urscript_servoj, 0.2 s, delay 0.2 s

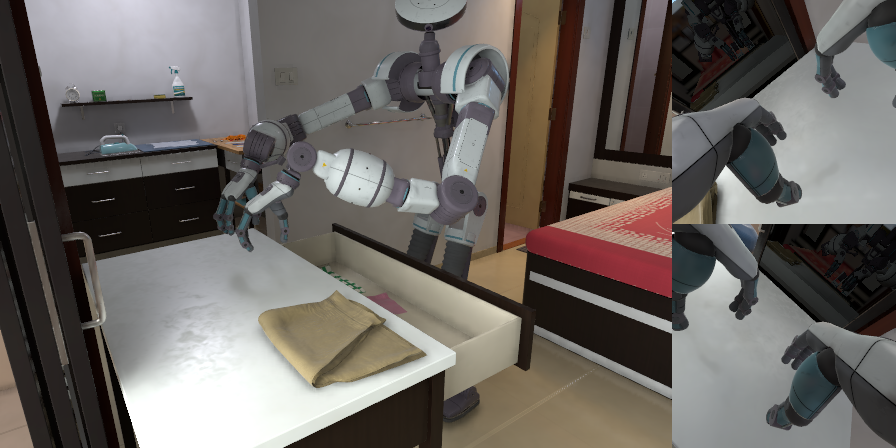R joints 78 28 -74 86 45 -67 44, 807 -13 968, -4 -1 -100, 96 26 -4, 80, tips 21 8 153, 30 108 155, 5 108 155. L joints 53 25 -32 90 30 -79 20, 808 160 965, -3 -1 -100, -98 17 3, 79, tips 21 -8 153, 30 -108 155, 6 -108 155. Torso joints 547. Base. Camera 1299 1305 1394, -51 -81 -30, -84 54 -3
servoj([1.3541, 0.4811, -1.2898, 1.5000, 0.7841, -1.1612, 0.7716]) # right
rq_move(85) # right
set_thumb([0.021, 0.008, 0.153]) # right
set_index([0.030, 0.108, 0.155]) # right
set_middle([0.005, 0.108, 0.155]) # right
servoj([0.9169, 0.4375, -0.5543, 1.5674, 0.5272, -1.3811, 0.3509]) # left
rq_move(85) # left
set_thumb([0.021, -0.008, 0.153]) # left
set_index([0.030, -0.108, 0.155]) # left
set_middle([0.006, -0.108, 0.155]) # left
set_torso([0.547])
set_base([0.000, 0.000, 0.0000])

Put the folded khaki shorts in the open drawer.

servoj([1.3544, 0.4796, -1.2903, 1.4983, 0.7838, -1.1617, 0.7714]) # right
rq_move(83) # right
set_middle([0.005, 0.109, 0.155]) # right
servoj([0.9167, 0.4377, -0.5537, 1.5660, 0.5284, -1.3799, 0.3498]) # left
rq_move(84) # left
set_index([0.030, -0.107, 0.155]) # left
set_base([-0.008, 0.049, 0.0009])
